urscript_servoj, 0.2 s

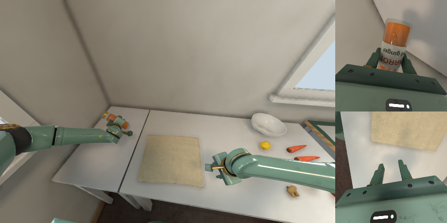R joints 69 51 -102 123 66 -79 -8, 374 -189 96, 24 7 -97, 88 40 25, 40. L joints 70 52 -107 93 17 -79 2, 581 400 134, 79 43 -43, -61 54 -59, 53. Torso joints 371. Base. Head 8 42. Camera 138 12 660, 74 10 -67, 14 -99 0
servoj([1.2054, 0.8914, -1.7758, 2.1532, 1.1518, -1.3872, -0.1456]) # right
rq_move(163) # right
servoj([1.2249, 0.9034, -1.8643, 1.6168, 0.3013, -1.3751, 0.0284]) # left
rq_move(132) # left
set_torso([0.371])
set_base([0.000, 0.000, 0.0000])
set_head([0.1379, 0.7330])

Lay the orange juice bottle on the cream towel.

servoj([1.2356, 0.8879, -1.7760, 2.1082, 1.1999, -1.3573, -0.2838]) # right
servoj([1.2311, 0.9061, -1.8338, 1.6965, 0.3963, -1.4075, 0.1033]) # left
rq_move(155) # left
set_base([0.000, 0.000, -0.0002])
set_head([0.1400, 0.7322])
